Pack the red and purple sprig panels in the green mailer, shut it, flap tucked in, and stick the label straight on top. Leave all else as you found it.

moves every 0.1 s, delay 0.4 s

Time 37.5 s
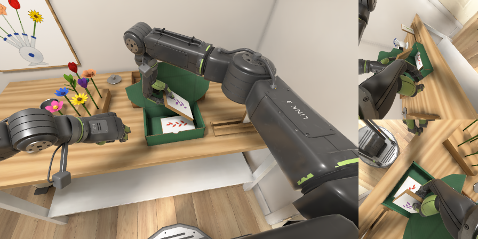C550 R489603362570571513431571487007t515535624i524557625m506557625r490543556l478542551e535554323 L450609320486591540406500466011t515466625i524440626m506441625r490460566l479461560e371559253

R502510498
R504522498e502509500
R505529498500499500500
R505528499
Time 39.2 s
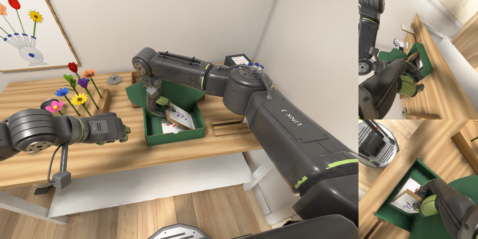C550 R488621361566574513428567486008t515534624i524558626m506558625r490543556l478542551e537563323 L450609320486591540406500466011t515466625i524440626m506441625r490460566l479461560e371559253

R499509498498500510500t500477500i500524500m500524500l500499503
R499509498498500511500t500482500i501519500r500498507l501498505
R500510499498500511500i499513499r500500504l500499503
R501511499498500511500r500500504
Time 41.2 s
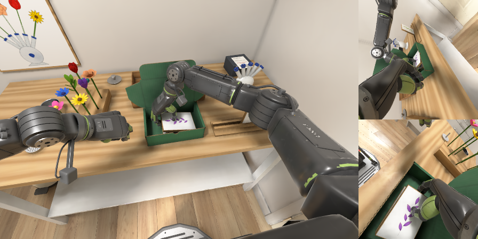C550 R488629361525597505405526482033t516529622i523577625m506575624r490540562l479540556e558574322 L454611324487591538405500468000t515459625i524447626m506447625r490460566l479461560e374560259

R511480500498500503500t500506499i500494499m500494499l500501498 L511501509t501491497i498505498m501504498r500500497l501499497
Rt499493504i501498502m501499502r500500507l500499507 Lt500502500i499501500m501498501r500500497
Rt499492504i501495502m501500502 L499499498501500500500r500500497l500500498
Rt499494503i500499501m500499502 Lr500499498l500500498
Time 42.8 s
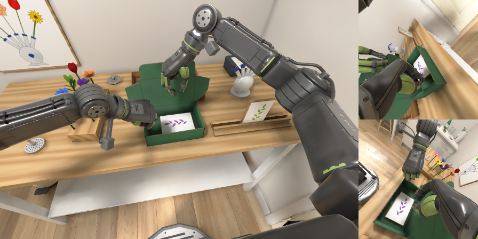C550 R495585363505600496402504481012t515534624i524561626m506561626r490540566l478539559e567561323 L472619342493594534402500479000t516455623i524448626m505450624r490459560l479460555e389565280

L502500499t500499499
Lm500499501
hold
R500499502 L500500499
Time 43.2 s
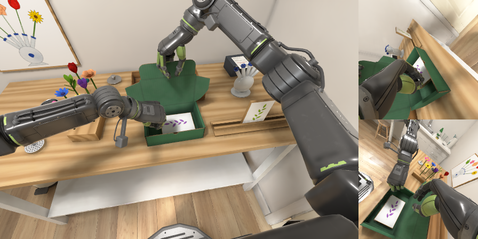C550 R493581369501600494402500481012t515534624i524560626m506561626r490540566l478539559e559556324 L477622343493594533402500481000t516455623i525448626m505450624r490459560l479460555e395568283

R499499510500501500500 L501504500
R498498515499501500500 L502509500
R498499512 L501513500
R498500507 L500514500
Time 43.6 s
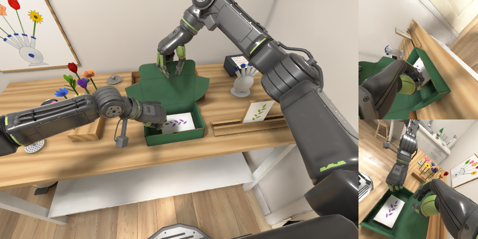C550 R493581371501600494402500481012t515534624i524560626m506561626r490540566l478539559e558556325 L477623344493594533402500481000t516456623i525448626m505449625r490459560l479460555e394568283

R499504502 L500513500
R501507499 L500510499
R501509498 L500506498
R501509499 L501502497m501500500
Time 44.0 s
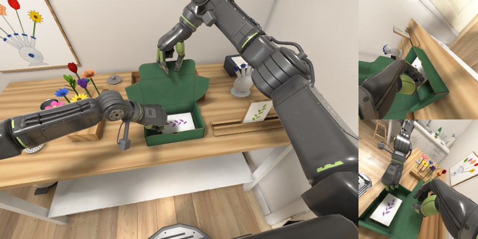C550 R492582376501600493402500482012t515534624i524560626m506561626r490540566l478539559e552552325 L477628344493594533402500481000t516456623i525448625m505449625r490459560l479460555e396571283

R501508498 L501500496m500501500
R501506497502500500500 L500499496m499500500
R500504497507500501500e516507498 Lm499500500
R501504496512500502500m500499499e526510497 Lt500498500
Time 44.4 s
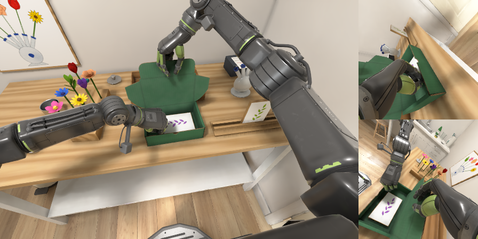C550 R492585376501600493402500481012t515534624i524560626m507561626r490540566l478539559e552555325 L477631344493594533402500481000t516456623i525448625m506449625r490459560l479460555e396572283

R501503494515500503500e531512495 Lm501500500
R501503494517500504500
R501504494519500504500m499500500r500500501
R501504494519500504500
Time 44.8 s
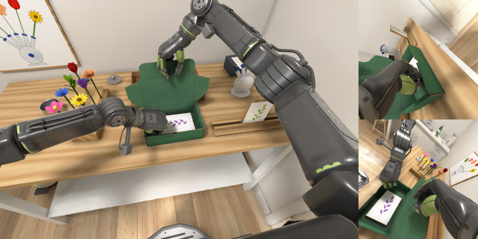C550 R492588376499600506402500481012t515534624i524560626m507560625r490540566l478539559e559558324 L477631343493594533402500481000t516456623i525448625m505450625r490459560l479460555e396573282

R501504495519500504500
R501505495519500504500
R501506496520501504500
R501506496520501504500m499500501
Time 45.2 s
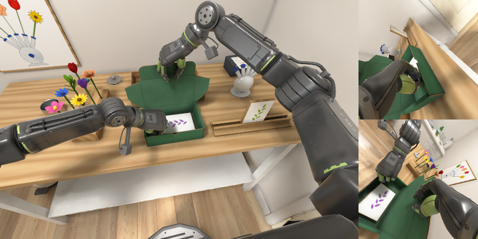C550 R492589374494594533402500481012t515534624i524560626m506560625r490540566l478539559e572564321 L477631343493594533402500481000t516456623i525448625m506450625r490459560l479460555e395573283

R501507497520500504500
R500507498520500504500
R500507498520501504500
R500507498520501504500
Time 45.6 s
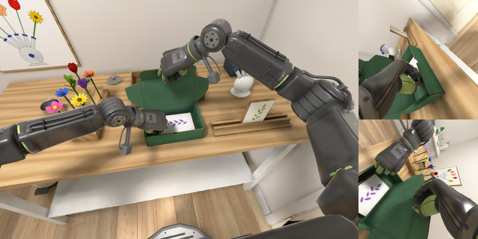C550 R492590374489582556402500481012t515534624i524560626m506560625r490540566l478539559e582569317 L477631343493594533402500481000t516456623i525448625m506450625r490459560l479460555e396573283

R500507499520500504500
R500507499520500504500m500501500
R500507500520501504500
R500507500520501504500
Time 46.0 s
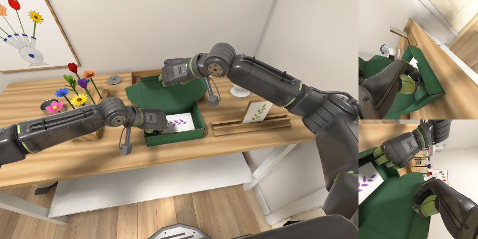C550 R492592373485559579402500481012t515534624i524560626m506560625r490540566l478539559e589575312 L477631343493594533402500481000t516456623i525448625m506450625r490459560l479460555e395573283

R500507501520501504500
R499508501520500504500
R499508502520500504500r500500502
R499508503520501504500m500502501
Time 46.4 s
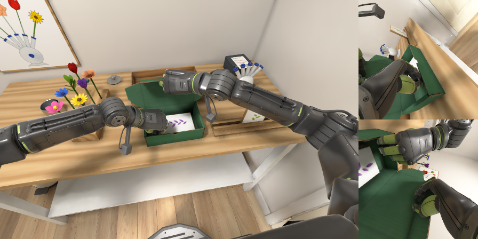C550 R492594374482537591402500481012t515534624i524560626m506560625r490540566l478539559e592585305 L477631343493594533402500481000t516456623i525448625m506450625r490459560l479460555e395573283

R499508503520501504500 Lt500499499
R499506502517501503500
R500502501505501500500r500500501
R500498500493501498500
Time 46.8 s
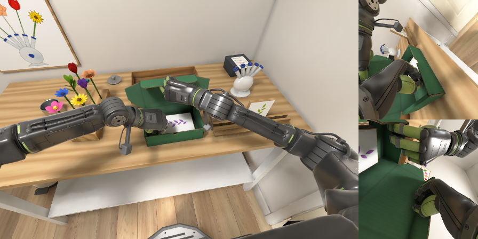C550 R492596374481508598402500481012t515534624i524560626m506560625r490540566l478539559e590599296 L477631343493594533402500481000t516456623i525448625m506450625r490459560l479460555e395573283

R500496499486501497500 L500499499
R500495498482501497500
R501494497480500496500m500500499
R501494496480500496500m500499499r501500500 Li499502500
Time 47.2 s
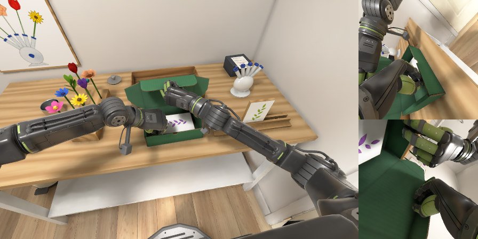C550 R492596374481503598402500481012t515534624i524560626m506561626r490540567l478539559e589603293 L477631343493594533402500481000t516456623i525448625m506450625r490459560l479460555e396573283

R501493495481500496500 L499498501
R501492494481500496500 L499497502i499502499
R502490493481500496500r500500499 L500493502t500498500
R502488493481500497500 L500488500e499491502
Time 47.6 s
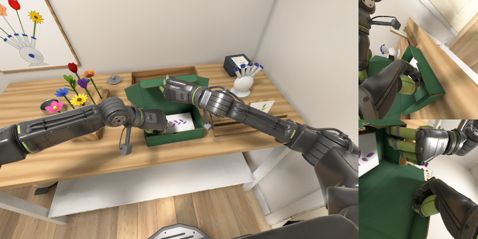C550 R493595373482532593402500481012t515534624i524560626m506561625r490540567l478539559e593589303 L477631343493594533402500481000t516456623i525448626m506450625r490459560l479460555e396573283

R502486492481500497500 L500483498
R501484491482500497500 L500481497
R501483490484500497500r499500500 L500481496
R500483490487500498500 L500483496
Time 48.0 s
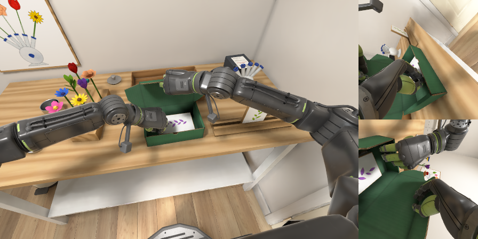C550 R494592370485557580402500481012t515534624i524560626m506561625r491540566l479539559e593576309 L477628344493594533402500481000t516456623i525448626m506450625r490459560l479460555e396571283

R500489493493500499500
hold
L501499499
L501499499
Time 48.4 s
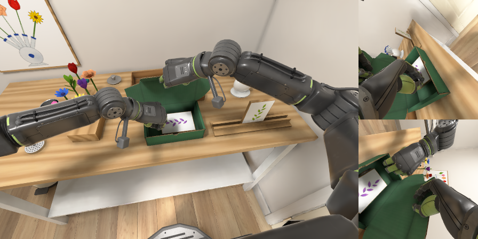C550 R494586366487574566402500481012t515534624i524560626m506560625r490540566l478539559e590568313 L477621343493594534402500481000t516456623i525448626m506450625r490459560l479460555e394567283

hold
hold
R499499499
R498499499
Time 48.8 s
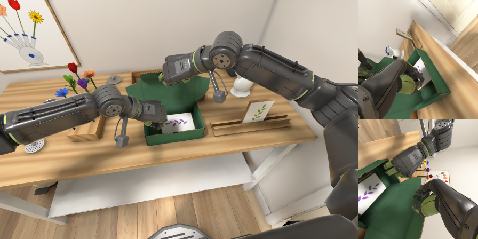C550 R494586366488574566402500481012t515534624i524560626m506560625r490540566l478539559e590568313 L477621343493594533402500481000t516456623i525448626m506450625r490459560l479460555e394567284

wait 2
R506496496500497500500t500497500i500502499m500502500 L496493498502503500500
R513493493499493500500t500485500i500514499m500514500 L491486497503507499500t500504500i500498500m500495501r500500501l500500501
R522493495499490499500t500478500i500522500m500521500 L483477502505511499500t499518502i501486502m500482502r500501503l501501502
R529496500498487499500 L475471509506514499500t499531501i501474501m500475501r500502504l500501504
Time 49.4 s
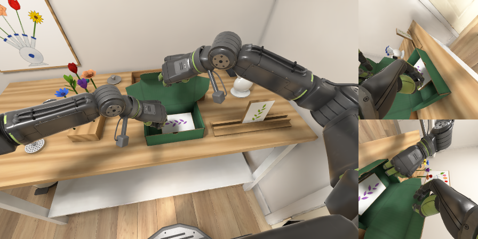C550 R494586366488574566402500481012t515534624i524560626m506560625r490540566l478539559e590568313 L477621343493594533402500481000t516456623i525448626m506450625r490459560l479460555e394567283

R535499507498486499500m500509500 L470468517506515500500t500528500i500478500m500476500l500501504
R538502512498486499500 L470469522506515500500i498483498m500484499r500500502l500500502
R538505518498485499500 L470471527506514499500r500500502l501500501
R537509522498485499500 L470473529506514499500t500502500
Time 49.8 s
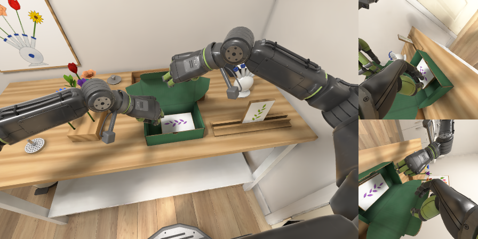C550 R502584365479576562405501468050t515514624i524580625m506579625r490540566l478539559e597566309 L471612345500591540400502496024t515472625i526434627m506433626r490460563l479461557e389564280

R532511525499485499500 L472477530506515499500i500499500r500499501
R527512526499486498500 L476481531507516500500
R519512526499486498500 L482488527507516500500
R511511524499487498500 L489495521507514500500
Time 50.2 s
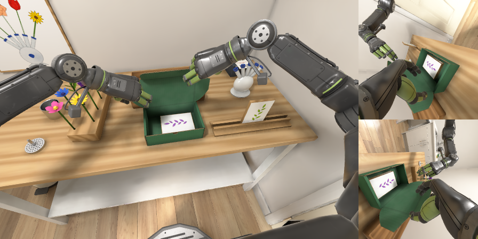C550 R520588373466578553416500446056t515511624i524582625m506582625r490540566l478539559e599568307 L456598359512587548402503521057t515489624i524417625m506417625r490460566l479461559e389562280

R503509518499490498500 L495502512506511500500
R498505510499493499500 L500504505504508500500
R497502503500496499500 L501502500502504500500
R498500500 L501500498501501500500
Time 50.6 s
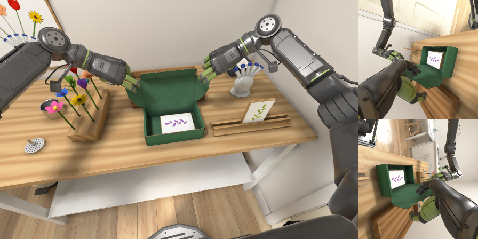C550 R527593382458579544428500431056t515511624i524582625m506582625r490540566l478539559e589567313 L450594369523582552408501540057t515489624i524418625m506417625r490460566l479461559e397562286

hold
hold
R495508498t500506500i500495500m500495500 L505508500t500494500i500505500m500505500
R491517496 L511517501e507505504
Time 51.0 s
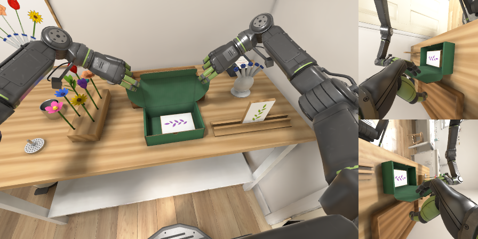C550 R527595385456580540433500426056t515511624i524582625m506582625r490540566l478539559e583566317 L451596370528580553412500547057t515489624i524418625m506417625r490460566l479461559e400562288

R490521495t500506500i500495500m500495500e498509499 L513521500i500505500m500505500
R491520495501501501500t500504500i500495500m500495500 L510519499501499499500t499496500i500505500m500505500
R493518492504504505500t500504500i500495500m500495500 L508518495505496496500t499496500i500505500m500505500
R497516489506508510500t500503500i500495500m500495500 L505516491510492493500i500505500m501505500
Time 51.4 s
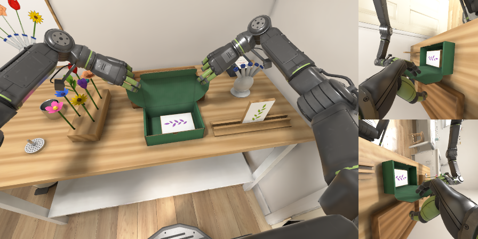C550 R525599385456580540433501426049t515515624i524579625m506578625r490540566l478539559e583568317 L454599371528580553412500547049t516485624i524421625m506421626r490460566l479461559e401564289

R501511486508510511500t500504500i500495500m500495500 L502511486511490493500t500502500i500505500m501505500
R502509484508511510500t500499500i500495500m500495500 L501508484511490494500i500505500m500505500
R501507484508511509500i500495500m500495500 L503507485511489494500i500505500m500506500
R500507484507511507500i500495500m500495500 L505506485510489495500i500505500m500506500
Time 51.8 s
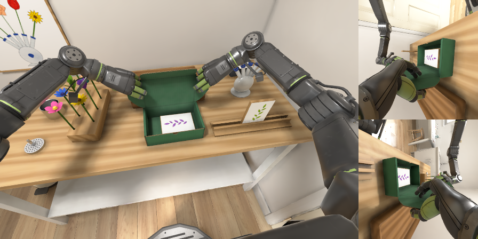C550 R522607382453573549427499432038t515519624i524572625m506572625r490540566l478539559e589575311 L457608369528573562408501539039t514482624i524428625m506428626r490459566l479461559e397571284

R497506484506511506500i500495500m500495500 L507505486508489497500i500505500m500506500
R495505484506512505500i500495500m500495500 L509505487507488498500i500506500m500506500
R493504486505511503500i500495500m500495500e515499485 L510504490507488499500i500506500m500506500e492493494
R491503489504511502500t502503500i500495500m500495500 L511503492505490499500i500506500m500506500e497497498
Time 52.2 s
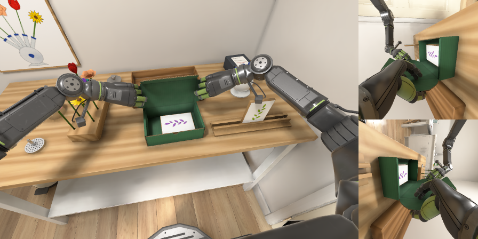C550 R522610378454562563418497443035t513516624i524566625m506566625r490540566l478539559e601582299 L458610365522562575403503526037t514486624i524434626m507434626r490459566l479461559e387578273

R490502492504511502500t502503500i500495500m500495500 L513502494504490499500t502497501i500506500m500506500e504511499
R489502492503512501500i500494500m500495500 L514501497503489500500i500506500m500506500e512528498
R489501494502512500500i500494500m500495500 L512500499503487500500i500506499m500506499e517536497
R489498495502512500500t501503500i500494500m500495500 L509498501502486500500t501492500i499502499m500502499e520534498
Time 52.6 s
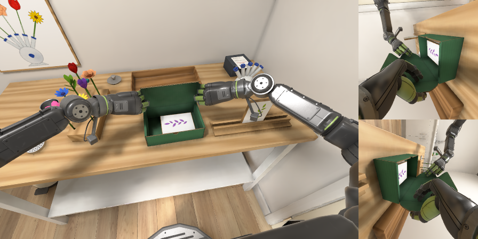C550 R520611373464554576409497459031t514514624i524559626m506559625r490540566l478539559e608582293 L462612361508554584400503508031t513488624i524442626m506443626r490459566l479461559e384576269

R491496497501510500500t501506500i499498499m500499499 L506497502501488501500t502482498i498505498m499504497r500500498l500500498
R493496499500507499500t501516498i498496497m500497497r500500498l501500499 L503496502499492501500t502471494i497509496m499508495r500500497l500500497
R495495500499504498500t502526495i498492496m499493495r500500497l501500497 L502495502498495501500t503469491i497512494m499511493r500500497
R497493500497503498500t503532491i498489495m499489494 L501493502497497502500i498508496r500500497l501499497
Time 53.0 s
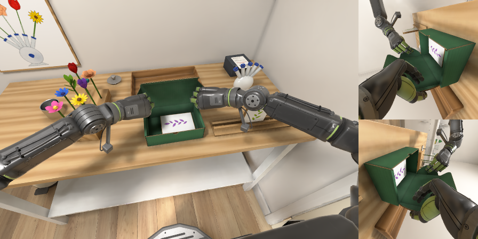C550 R517611371478551583403498476023t514514624i524552626m506553625r490540566l478539559e609579292 L466612360493551586401503490022t515485625i523448625m506448625r490459566l479461559e389589268

R496493501497503498500r500500497l501500497 L503493502497498501500t502476492i499508498m499509497r500500497
R493495500t502523492i498492497m499492497r500500497 L506495502i499508498l501499498
R491497498501500500500t502524492i497491498m499492498l500500498 L508498502501499500500t502474491i497509497m498510497r500500497l500500498
R490498496502500500500t502526491i496491497m499491498r500500497l500500498 L508500500502499501500t502472489m499509496l500500498
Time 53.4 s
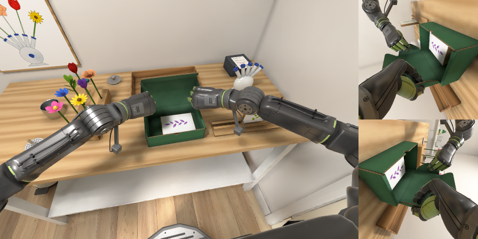C550 R516610371485554583402499482000t516531622i522544621m506545620r490540564l479539557e608582293 L467610361486554583401500484000t516470622i521457621m506456620r490459562l479460556e393592269

R491501494503501500500t502528489m499493497l500500498 L508502497502499501500i497508496r500499497l500500498
R493503492504501500500r500500497l500501498 L507503494503499501500l500499498
R495504490505501501500r500501497l500501498 L507505492504498501500r500499498
R496506488505502501500 L506508491505498502500r500499498l500499499
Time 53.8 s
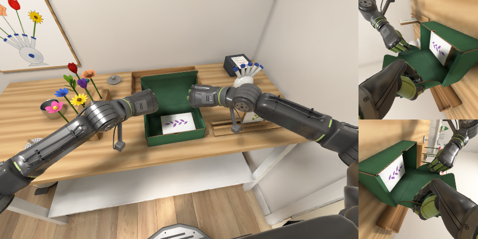C550 R513610371487553584401501484000t516528624i523541622m505541621r490541562l479540554e605584294 L469610361484553583402499482000t517472624i523459622m505460622r490459559l479460553e396593271

R497509487506502500500t503530488r500501498l500501498 L505511490506498503500t501471489i495509495l500499499
R497512487507502500500r500501498 L504514489506497503500t501472490m499506496
R498514487507503500500m500496497r500500498l500501499 L503516489506496503500
R499514488506503500500 L502517490506496503500
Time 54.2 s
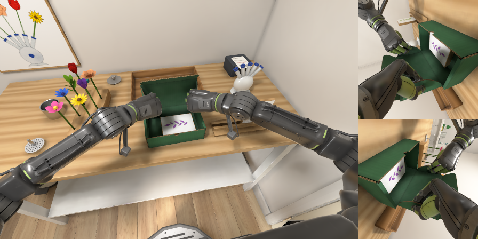C550 R513612368490546588401503488000t516528624i523541622m505540621r490543558l478541552e605589291 L471612359480546586402498479000t517471624i523458623m505460622r490457557l478459551e398598269

R499514490506503500500 L501517492506497503500
R500514493506503500500i495490495 L500517494506497502500t501471488i495510494m499504497
R501514494506503500500 L499517495505497502500
R502513496505503500500t502528489i495488494m500497499 L497515497504497502500
